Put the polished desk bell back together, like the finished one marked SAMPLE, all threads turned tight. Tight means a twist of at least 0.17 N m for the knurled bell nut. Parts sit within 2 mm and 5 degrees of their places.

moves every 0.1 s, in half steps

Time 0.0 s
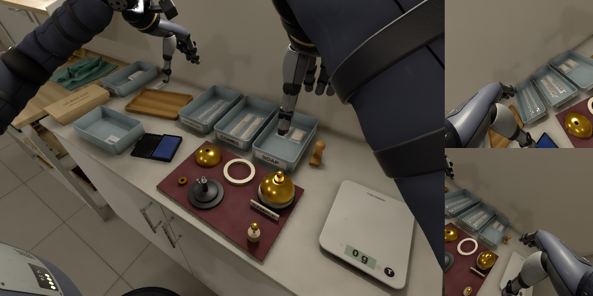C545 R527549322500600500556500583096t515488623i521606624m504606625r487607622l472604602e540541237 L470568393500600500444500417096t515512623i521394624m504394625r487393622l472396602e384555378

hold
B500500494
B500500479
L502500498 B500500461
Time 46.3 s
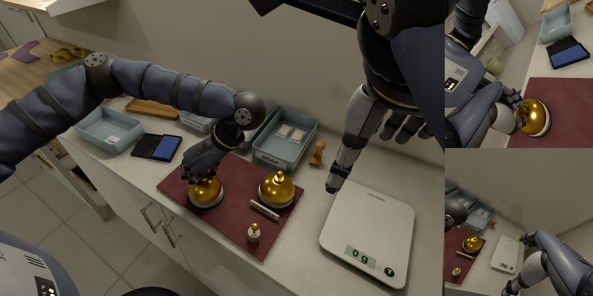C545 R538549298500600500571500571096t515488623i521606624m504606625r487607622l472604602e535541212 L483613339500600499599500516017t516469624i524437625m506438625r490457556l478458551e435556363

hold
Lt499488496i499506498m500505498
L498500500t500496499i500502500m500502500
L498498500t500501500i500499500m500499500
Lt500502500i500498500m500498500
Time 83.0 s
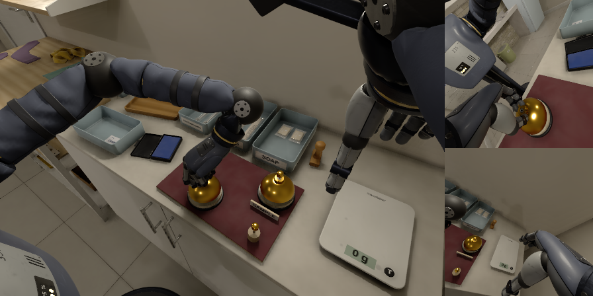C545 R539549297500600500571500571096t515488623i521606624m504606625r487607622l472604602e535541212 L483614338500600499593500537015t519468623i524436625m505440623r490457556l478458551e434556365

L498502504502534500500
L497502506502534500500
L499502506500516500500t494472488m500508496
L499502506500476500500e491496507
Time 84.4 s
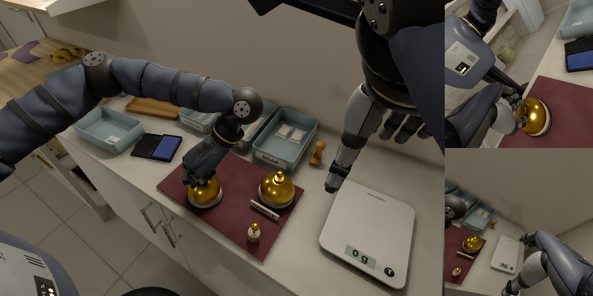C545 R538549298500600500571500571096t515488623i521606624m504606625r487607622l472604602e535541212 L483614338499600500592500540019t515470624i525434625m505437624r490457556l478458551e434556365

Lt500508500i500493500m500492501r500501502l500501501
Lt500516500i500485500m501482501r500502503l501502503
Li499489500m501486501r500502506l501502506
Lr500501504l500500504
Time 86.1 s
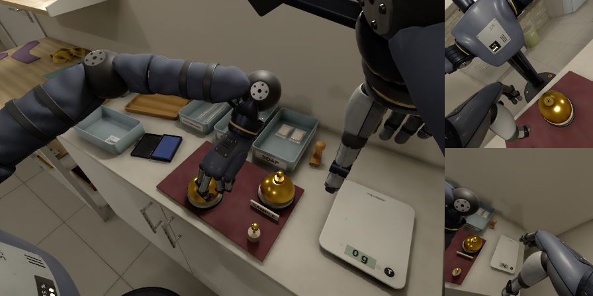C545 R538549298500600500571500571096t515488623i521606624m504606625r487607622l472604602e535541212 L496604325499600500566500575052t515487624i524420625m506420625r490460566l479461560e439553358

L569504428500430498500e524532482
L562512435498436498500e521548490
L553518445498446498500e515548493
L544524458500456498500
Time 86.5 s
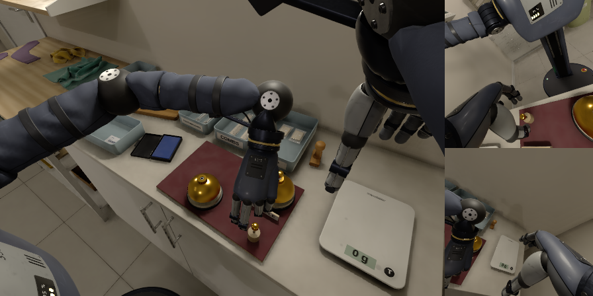C545 R538549298500600500571500571096t515488623i521606624m504606625r487607622l472604602e535541212 L509607312499600500527500596052t515487624i524420625m506420625r490460566l479461560e444561355

L531526469500468498500
L518528480500480498500
L507524491
L502516498500498500500
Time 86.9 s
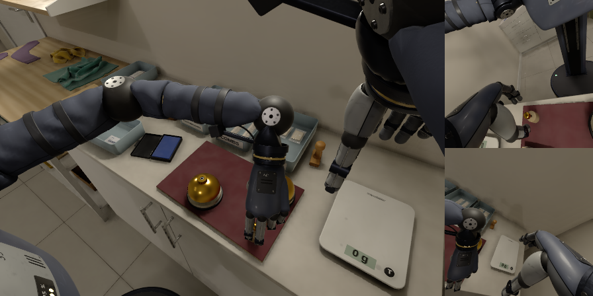C545 R538549298500600500571500571096t515488623i521606624m504606625r487607622l472604602e535541212 L512612308500600500515500599052t515487624i524420625m506420625r490460566l479461560e445564354

hold
L500502500
hold
hold
L500510500t500495500i500505500m501505500
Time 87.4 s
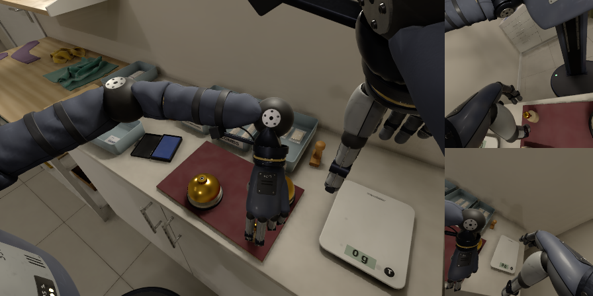C545 R538549298500600500571500571096t515488623i521606624m504606625r487607622l472604602e535541212 L513613308500600500515500599052t515487624i524420625m506420625r490460566l479461560e445565354

L500520500
L500526500t500495500i500505500m500505500
L500524500t500496500i500505500m500504500
L498520500i500505500m500504500
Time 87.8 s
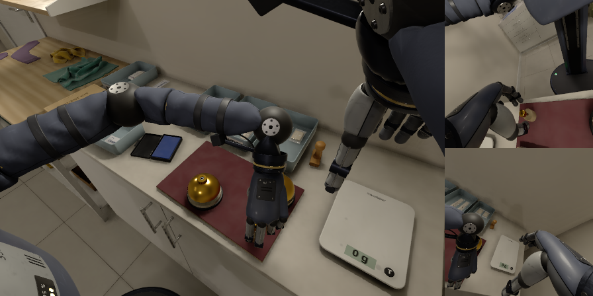C545 R538549298500600500571500571096t515488623i521606624m504606625r487607622l472604602e535541212 L513618308500600500515500599039t515480624i524427625m506427625r490460566l479461560e445568354

L498514500t500497500i500505500m500504500
L500508500t500497500i500505500m500504500
Lt500497500i500504500m500504500
Lt500497500i500505500m500504500
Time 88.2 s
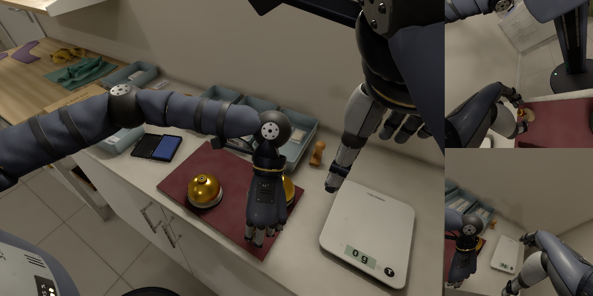C545 R538549298500600500571500571096t515488623i521606624m504606625r487607622l472604602e535541212 L513620308500600500515500599030t515477624i524433625m506432625r490460566l479461560e445569354

Lt500497500i500505500m500504500
Lt500497500i500505500m500504500
Lt500496500i500505500m500504500
Li500505500m500504500
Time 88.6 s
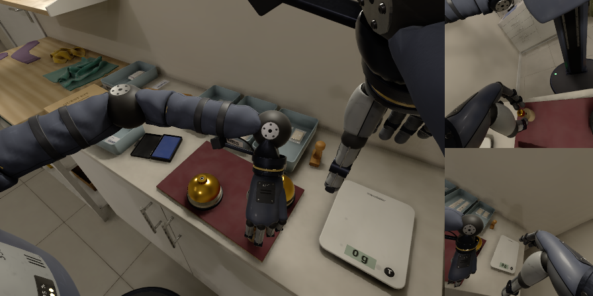C545 R538549298500600500571500571096t515488623i521606624m504606625r487607622l472604602e535541212 L513620308500600500515500599020t515473624i524440625m506437625r490460566l479461560e445569354

Lt500496500i500505500m500504500
Lt499496500i500505500m500504500
Lt499496500i500505500m500505500
Lt500496500i500505500m500505500
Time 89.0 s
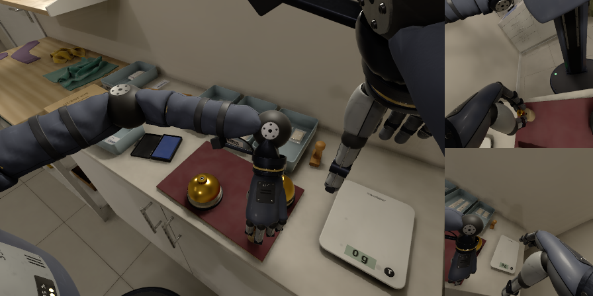C545 R538549298500600500571500571096t515488623i521606624m504606625r487607622l472604602e535541212 L513620308500600500515500599011t515469624i524445626m506442625r490460566l479461560e445569354

Lt500501500i500501500m500505500
Lt500498499i499502499m500501499
L500498502t501493498i499504498m500501498r500500498l500500499e496490502
L500484502t501492498i499503499m500500499r500500497l500500497
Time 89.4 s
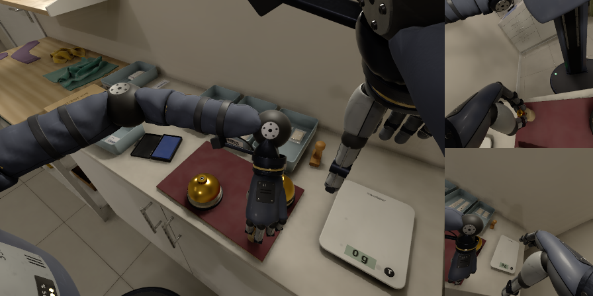C545 R538549298500600500571500571096t515488623i521606624m504606625r487607622l472604602e535541212 L513619309500600500515500599009t515469624i524446625m507443625r490460565l479461559e445568354

L500466500m500502499r500500497
L498448500r500500497l501500497
L498436500t500495499i499504499r500500497
L500434500r500500497l500499498
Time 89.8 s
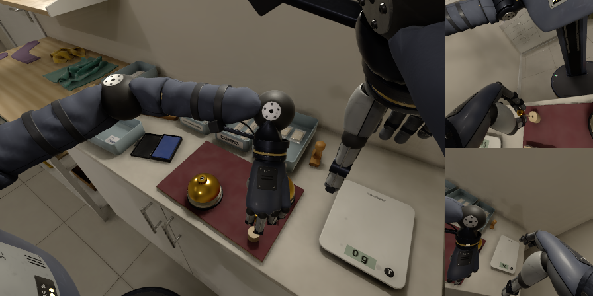C545 R538549298500600500571500571096t515488623i521606624m504606625r487607622l472604602e535541212 L513607309500600500515500599009t515468624i524446626m507443625r490460561l479461555e445563354

L498438502e496464496
L487448513t501494499r500499498l500499498e487466509
L471456527500502500500e476476526
L451466550500504500500l500499499e460486546
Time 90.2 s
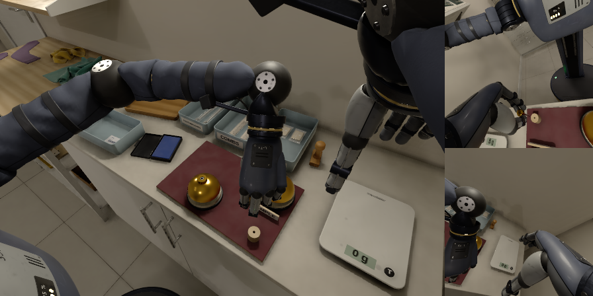C545 R539549298500600500571500571096t515488623i521606624m504606625r487607622l472604602e535541212 L508597313500600500516500599009t515468624i524446626m507443625r490459559l479460553e442557356

L436474564498506500500i499504498r499499499l500499499e446488559
L429484574498508500500t501493498m499503499e436492562
L427492574500508500500t501492498r500499498l500499499e434500558
L433500568500506502500r500499498e437506550
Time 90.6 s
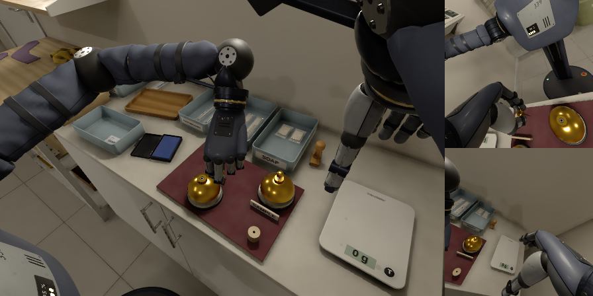C545 R538549298500600500571500571096t515488623i521606624m504606625r487607622l472604602e535541212 L493593328501600500521500598008t515468624i524446625m506443625r490458557l478458552e428555369

L442506559500506502500m500504499l500500499e448506539
L453512548r500499499l500500499
L462516537500504502500
L478520522
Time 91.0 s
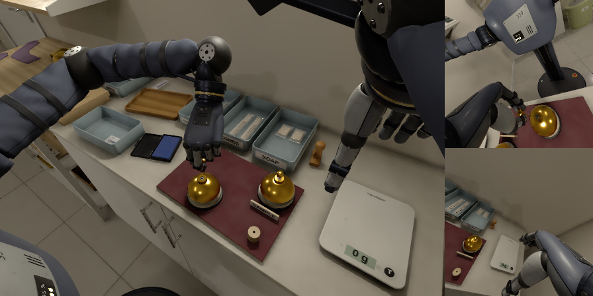C545 R538549298500600500571500571096t515488623i521606624m504606625r487607622l472604602e535541212 L483596338500600500524500597008t515468624i524446625m506443625r490457556l478458551e418557376

L491522509
L498516502
L500508502
hold
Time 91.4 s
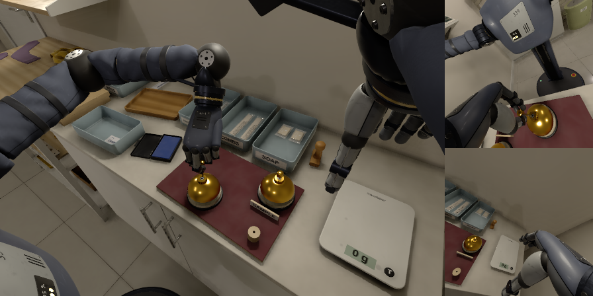C545 R538549298500600500571500571096t515488623i521606624m504606625r487607622l472604602e535541212 L483599338500600499524501597008t515468624i524446625m506443625r490457556l478458551e417559377

L498500500
hold
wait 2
L500500500
Lt500493498m500504498
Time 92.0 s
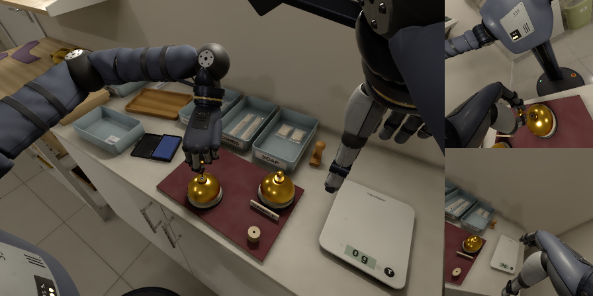C545 R538549298500600500571500571096t515488623i521606624m504606625r487607622l472604602e535541212 L482599338500600500524501597008t515468624i524446625m506443625r490457556l478458551e417559377

hold
hold
L498502500
L496506500
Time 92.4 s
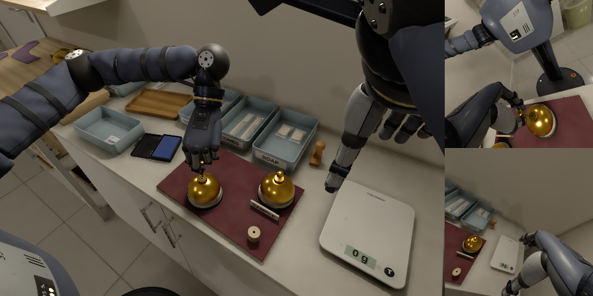C545 R538549298500600500571500571096t515488623i521606624m504606625r487607622l472604602e535541212 L482600338500600500524501597008t515468624i524446625m506443625r490457556l478458551e417560377

Lt500494498i500503499m500503498
Lt499495499r500500501l501500501
L500500500l501501501
Lt500495499i499502500m500503499
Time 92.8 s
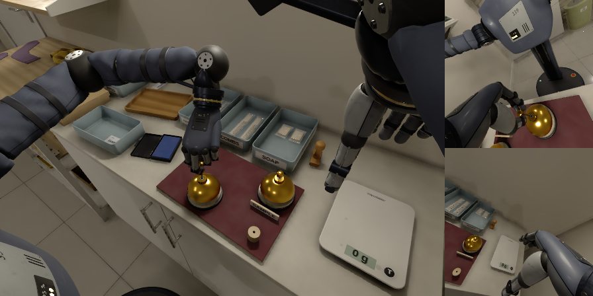C545 R538549298500600500571500571096t515488623i521606624m504606625r487607622l472604602e535541212 L482600338500600500524501597008t514469624i524447625m506443625r490457557l479459552e416560378

Lr500500501l500501501
hold
hold
L498502500
L498504502
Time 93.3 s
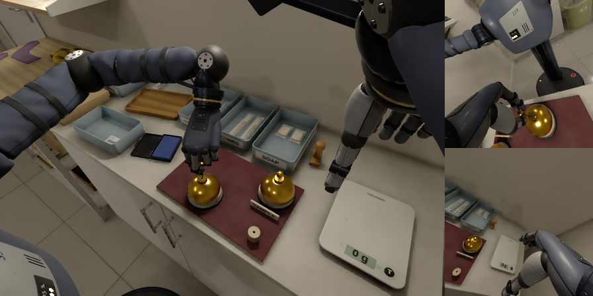C545 R538549298500600500571500571096t515488623i521606624m504606625r487607622l472604602e535541212 L482600338500600500524501597009t514468624i524447626m507443625r490457558l478459553e416560378

L498504502
L500506500
L500506500
L500506500
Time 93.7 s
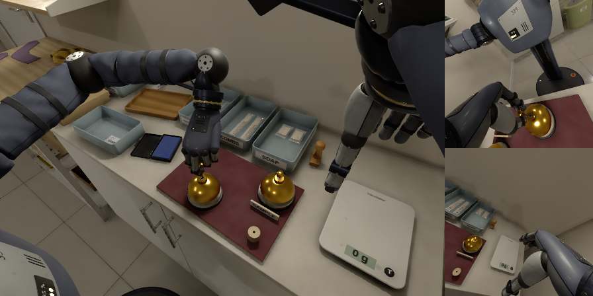C545 R538549298500600500571500571096t515488623i521606624m504606625r487607622l472604602e535541212 L482601339500600500524501597009t514468624i524447626m507443625r490457558l478459553e416561378

hold
L500504500t502494498
Lt502493498i499503498
L500504500t502492498m499504498r500500499l500499499
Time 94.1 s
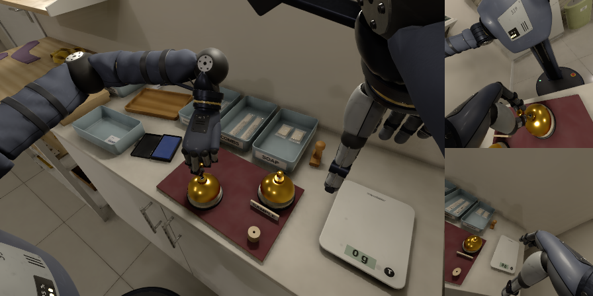C545 R538549298500600500571500571096t515488623i521606624m504606625r487607622l472604602e535541212 L482602338500600500524501597008t514468624i524447626m507443625r490457558l478459553e416561378

hold
Lr499499498l500499499
hold
L500498500
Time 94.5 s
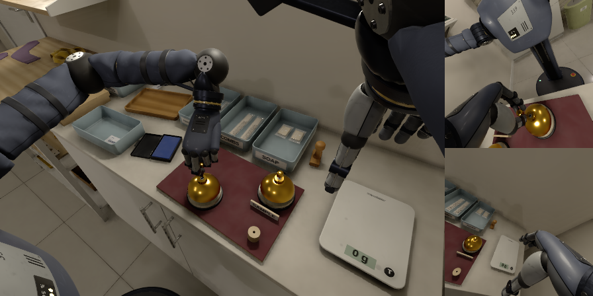C545 R538549298500600500571500571096t515488623i521606624m504606625r487607622l472604602e535541212 L482602338500600500524500597008t515468624i524446625m506443625r490457556l478458552e416561378

L500492500
L500490500e496490500
L500492500e496490500
hold
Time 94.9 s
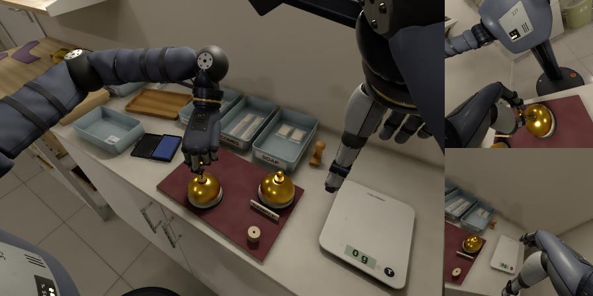C545 R538549298500600500571500571096t515488623i521606624m504606625r487607622l472604602e535541212 L482600339500600499524501597008t515468624i524446625m506443625r489457556l478458552e416560378

L500500500t500493498i499504499l501500499
L500502500
hold
hold
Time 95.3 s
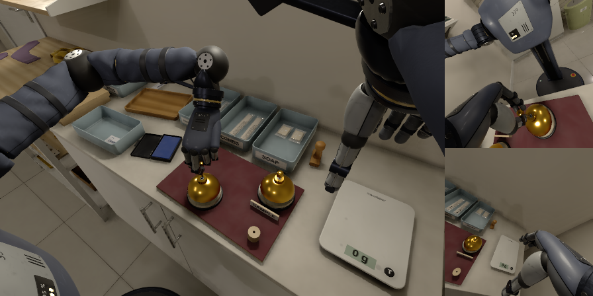C545 R538549298500600500571500571096t515488623i521606624m504606625r487607622l472604602e535541212 L482601339500600500524501597008t515468624i524446626m506443625r489457556l478458551e416560378

hold
hold
L498502500
L496502500
L498504500
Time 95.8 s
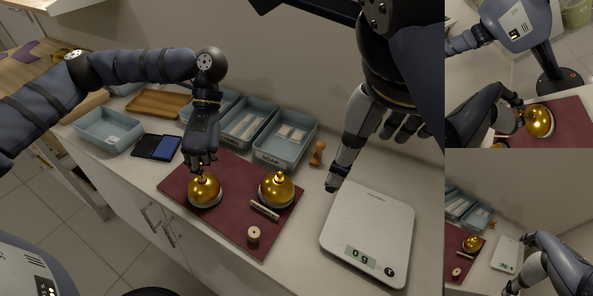C545 R538549298500600500571500571096t515488623i521606624m504606625r487607622l472604602e535541212 L481601339500600500524501597008t515468624i524446626m506443625r489457556l478458551e416560378

L498504500
L500506500
L500506500t499493498
hold
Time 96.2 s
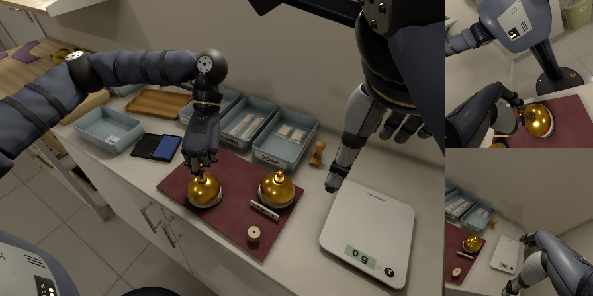C545 R538549298500600500571500571096t515488623i521606624m504606625r487607622l472604602e535541212 L481602339500600500524501597008t515468624i524446625m506443625r489457556l478458551e416561378

hold
Lt499496499i500502499m501502499l500500501
Lr500501501
Lt500495499r500501502l501501502
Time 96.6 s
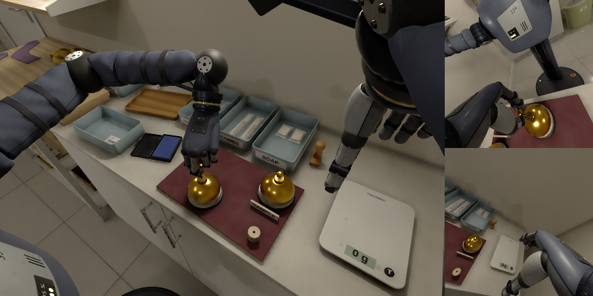C545 R538549298500600500571500571096t515488623i521606624m504606625r487607622l472604602e535541212 L481602339500600500524501597009t513468624i524447625m507443625r490457557l478458552e416561378

hold
L500502500
L500504498
L500508498
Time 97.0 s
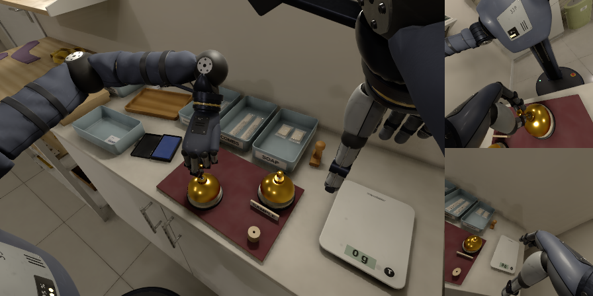C545 R538549298500600500571500571096t515488623i521606624m504606625r487607622l472604602e535541212 L481603338500600500524501597009t513468624i524447625m507442625r490458558l479459553e416561378

L498514498
L498520500
L500522500
L500524500t502495499m499504499
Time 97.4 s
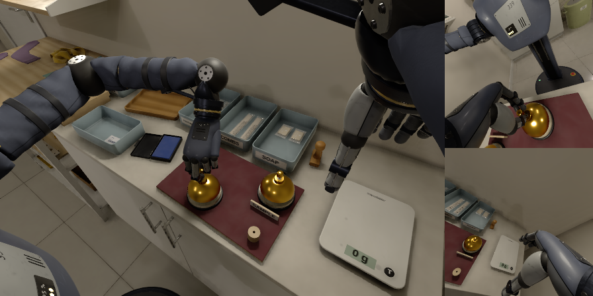C545 R538549298500600500571500571096t515488623i521606624m504606625r487607622l472604602e535541212 L481607338500600500524501597008t514468624i524447625m507442625r490458558l479459553e416563378

L500520498
L500514500
L500508500
L498504500
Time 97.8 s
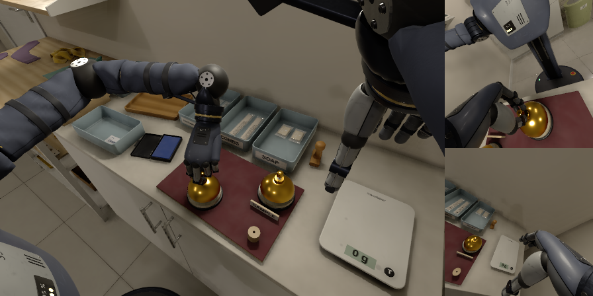C545 R538549298500600500571500571096t515488623i521606624m504606625r487607622l472604602e535541212 L481610338500600500524501597008t515468624i524446625m506443625r490458558l479459553e416565379

hold
Lt500493498i499503499
Lm500503498r500500499l500500499
L500502500t500492498m500504498l500499499
Lt500494499m500503499
Lt500498500i500501500m500501500l500500501
Lt500501500i500499500m500499500r500500501
Lt500502500i500498500m500498500
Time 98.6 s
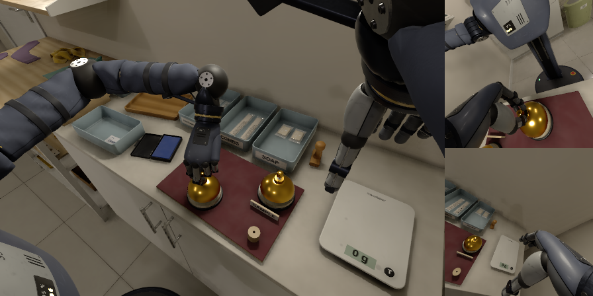C545 R538549298500600500571500571096t515488623i521606624m504606625r487607622l472604602e535541212 L481610338500600500524500597009t514469624i524446625m506443625r490458558l478459553e416565379

Lt500503500i500496500m500496500
Lt500504500i500495500m500496500
Lt500511500i500484500m500487500r500500502l500500502
Lt501517500i500479500m500481500r500499503
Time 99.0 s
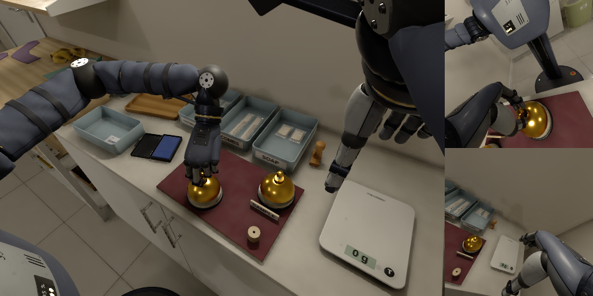C545 R538549298500600500571500571096t515488623i521606624m504606625r487607622l472604602e535541212 L481610338500600500524501597023t514475624i524438625m506436625r490458559l478459553e416565379

Lt501512500i500483500m500485500r500502506l501502503
Lt500505500r500502504l501502503
Lr500502503l500500502
Lr500500502l500500502
Lr500500502
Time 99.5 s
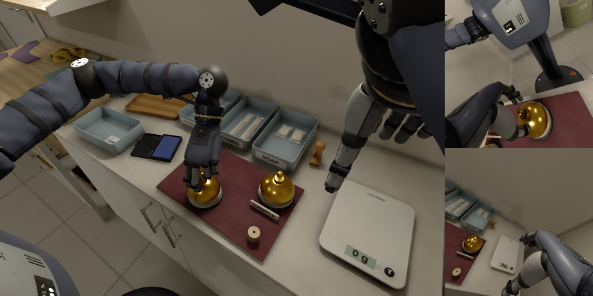C545 R538549298500600500571500571096t515488623i521606624m504606625r487607622l472604602e535541212 L481610338500600500524501597050t515486625i524421625m506421625r490460565l478461558e416565379

hold
L500496500l501500501e498492500
L500478500l501500501e500480498
L498456500
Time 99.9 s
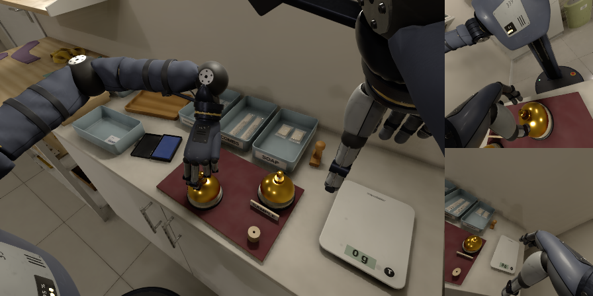C545 R538549298500600500571500571096t515488623i521606624m504606625r487607622l472604602e535541212 L481607338500600500524501597050t515486625i524421625m506421625r490460566l479461559e416563378

L494434497
L490422495
L483420492e490458497
L477426490e484458499
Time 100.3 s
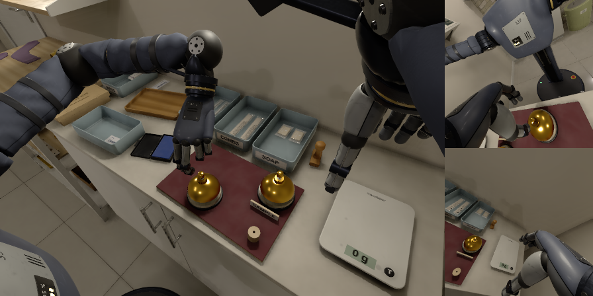C545 R538549298500600500571500571096t515488623i521606624m504606625r487607622l472604602e535541212 L479591337500600500524500597050t515486625i524421625m506421625r490460566l479461559e414556378

L473440489
L475456490
L484476495500500500500
hold
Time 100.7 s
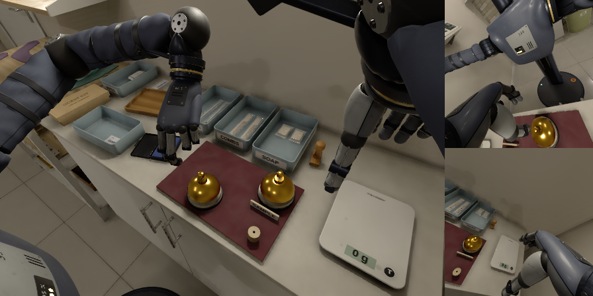C545 R538549298500600500571500571096t515488623i521606624m504606625r487607622l472604602e535541212 L474582335500600500524500597050t515486625i524421625m506421625r490460566l479461559e411551378

hold
hold
hold
hold
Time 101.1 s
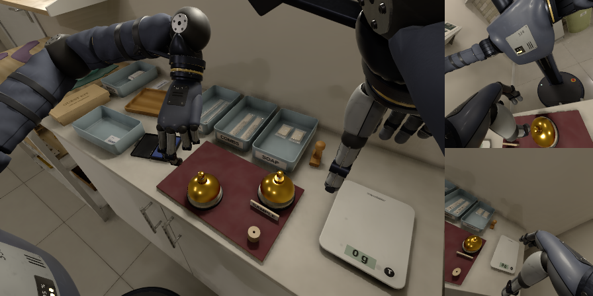C545 R538549298500600500571500571096t515488623i521606624m504606625r487607622l472604602e535541212 L474583335500600500524500597050t515486625i524421625m506421625r490460566l479461559e411551378

hold
hold
hold
hold
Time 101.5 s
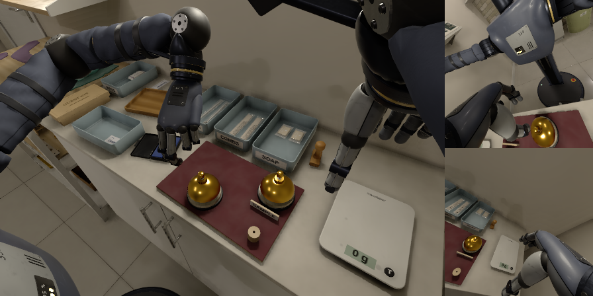C545 R538549298500600500571500571096t515488623i521606624m504606625r487607622l472604602e535541212 L475583335500600500524500597050t515486625i524421625m506421625r490460566l479461559e411551378

done
